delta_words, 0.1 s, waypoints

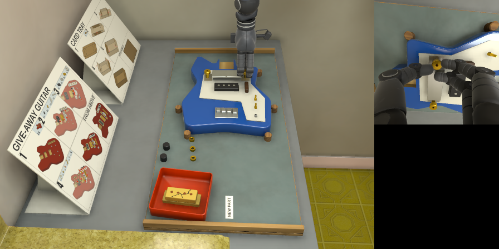R 166 829 1194, 1 100 0, -6 0 -100, 7, tips 0 -18 159, 15 18 160, -15 5 157. Base. Camera 911, -3 67 74, 100 5 0

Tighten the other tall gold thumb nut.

R right 1 down 2 away 3 cw 35 close 7t500506497i500493497m500500500 B500501500
